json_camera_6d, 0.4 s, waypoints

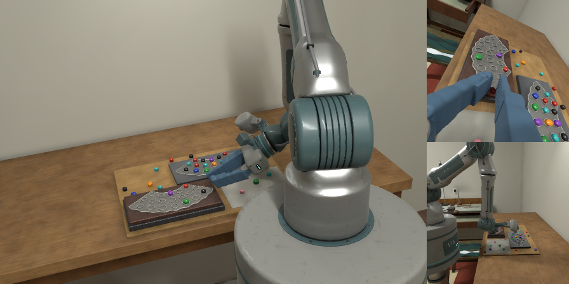R -1 91 1291, -82 52 23, -13 -57 81, 11. Base. Camera 755, -8 -88 -47
{"arm": {"position": [-0.001, 0.091, 1.291], "rotation": [-0.550, -0.636, -0.542, -0.135, -0.572, 0.809], "gripper": 0.011}, "base": [0.000, 0.000, 0.000]}

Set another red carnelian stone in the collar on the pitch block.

{"arm": {"position": [-0.068, 0.102, 1.284], "rotation": [-0.555, -0.663, -0.503, -0.081, -0.559, 0.825], "gripper": 0.006}, "base": [0.000, 0.000, 0.000]}
